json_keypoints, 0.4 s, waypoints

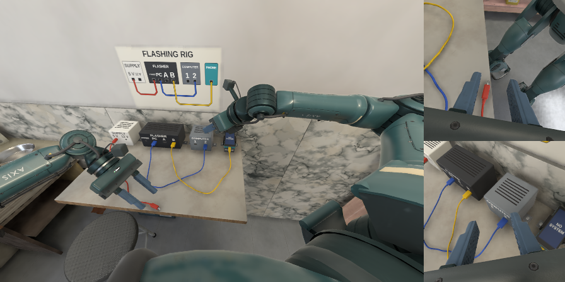R 482 -215 164, 70 26 -67, 34 -94 0, 46. L 372 39 67, -52 -49 -70, -69 73 0, 38. Base. Head -25 39. Camera 107 -37 436, 70 -33 -63, -43 -90 0
{"right": {"points": [397.8, -245.5, 244.2, 470.6, -183.9, 164.3, 493.1, -245.7, 164.2]}, "left": {"points": [433.9, 98.4, 150.7, 351.7, 60.5, 66.8, 391.6, 18.3, 66.9]}, "base": [0.0, 0.0, 0.000], "head": [-0.441, 0.680]}

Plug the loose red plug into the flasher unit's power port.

{"right": {"points": [397.8, -245.6, 244.2, 470.7, -184.0, 164.2, 493.1, -245.8, 164.1]}, "left": {"points": [441.0, 92.6, 101.6, 362.2, 52.0, 17.7, 391.8, 19.3, 17.4]}, "base": [-0.1, 0.1, 0.000]}
